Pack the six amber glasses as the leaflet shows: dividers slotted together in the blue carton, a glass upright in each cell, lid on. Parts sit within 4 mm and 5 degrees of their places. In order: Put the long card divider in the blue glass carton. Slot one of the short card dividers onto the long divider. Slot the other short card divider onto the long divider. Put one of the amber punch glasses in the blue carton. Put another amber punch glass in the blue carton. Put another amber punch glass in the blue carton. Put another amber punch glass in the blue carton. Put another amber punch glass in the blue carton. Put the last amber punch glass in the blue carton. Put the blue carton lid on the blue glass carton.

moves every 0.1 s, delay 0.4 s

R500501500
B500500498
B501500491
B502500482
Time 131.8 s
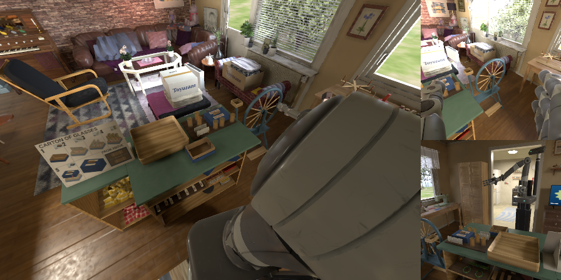C548 R595600381517529594599499483152t500408676i530590678m500590678r470590678e522528260

B504500473
R501502500 B505500464
B505500456
B506500450
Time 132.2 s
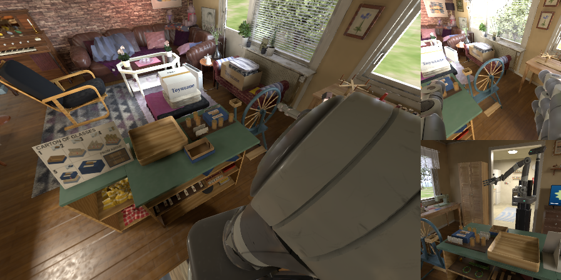C548 R595600381517529594599499483152t500408676i530590678m500590678r470590678e522528260

B507500444
R501501500 B508500437
B509499432
B509499427
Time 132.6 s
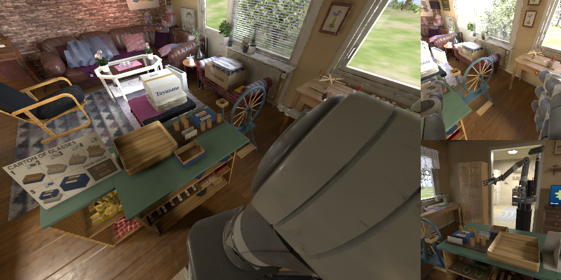C548 R595600381517529594599499483152t500408676i530590678m500590678r470590678e522528259

B509499425
B510499422
B510499421
B510499421
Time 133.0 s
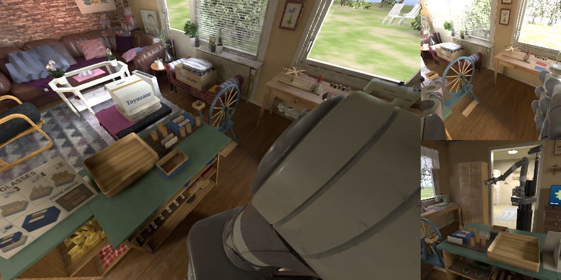C548 R596600381517529594599499483152t500408676i530590678m500590678r470590678e523527259

B510499422
B510499423
B509499425
B508499430
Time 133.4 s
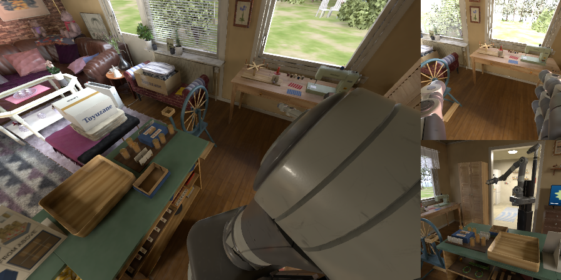C549 R597599380517529594599499483152t500408676i530590678m500590678r470590678e526527259

B508499436
B507499439
B505499443
B505499452
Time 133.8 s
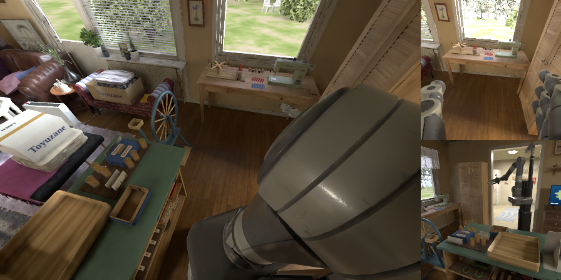C549 R600599379517529594599499483152t500408676i530590678m500590678r470590678e530527259

B506499461
B505500469
R505502501 B504500476
B502500485
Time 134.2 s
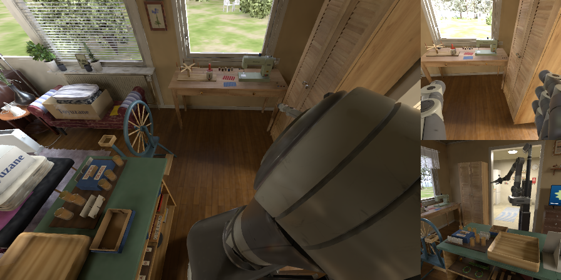C548 R596600381516529594599500483152t500408676i530590678m500590678r470590678e522527260

R496501500 B501500494
hold
hold
R500501500
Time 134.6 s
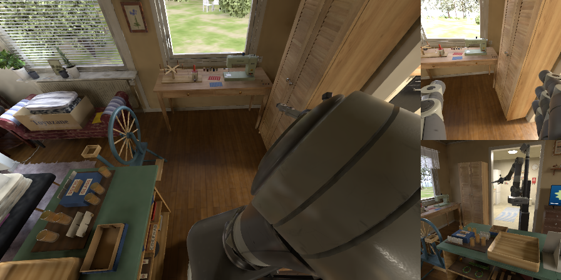C548 R595600381516529594599499483152t500408676i530590678m500590678r470590678e522528260

hold
hold
hold
B502500500
